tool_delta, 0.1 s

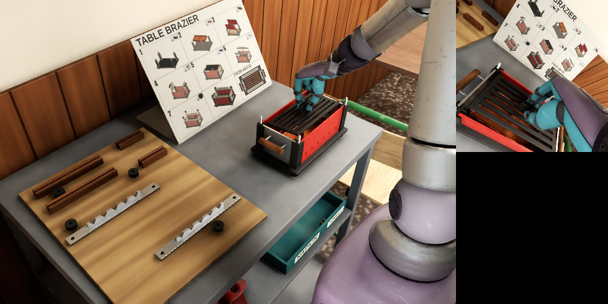R 198 607 891, -3 100 -1, -76 -2 65, 7, tips 15 38 124, 21 59 127, 4 59 128, -10 40 66, -22 39 59. Base. Camera 738, 0 65 76, 100 0 0

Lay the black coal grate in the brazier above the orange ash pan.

R499498532497502499493t500518493i499491497m500491496r500500500l500500500
